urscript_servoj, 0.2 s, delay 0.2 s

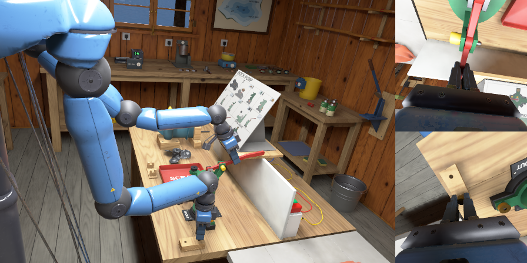R joints 5 4 89 0 -93 30, 463 -246 838, 0 0 -100, 57 82 0, 16. L joints -33 45 55 -6 -72 12, 692 -148 1039, 46 -17 -87, 36 93 0, 10. Torso joints 777. Base. Camera -136 -884 1623, 59 70 -40, 79 -60 11
servoj([0.0815, 0.0739, 1.5476, 0.0031, -1.6170, 0.5244]) # right
rq_move(211) # right
servoj([-0.5679, 0.7931, 0.9601, -0.1056, -1.2493, 0.2123]) # left
rq_move(229) # left
set_torso([0.777])
set_base([0.000, 0.000, 0.0000])

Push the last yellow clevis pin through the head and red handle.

servoj([0.0848, 0.0755, 1.6117, 0.0110, -1.6862, 0.5311]) # right
rq_move(255) # right
servoj([-0.5681, 0.7901, 0.9688, -0.1059, -1.2536, 0.2121]) # left
rq_move(255) # left
set_base([0.000, 0.000, 0.0002])
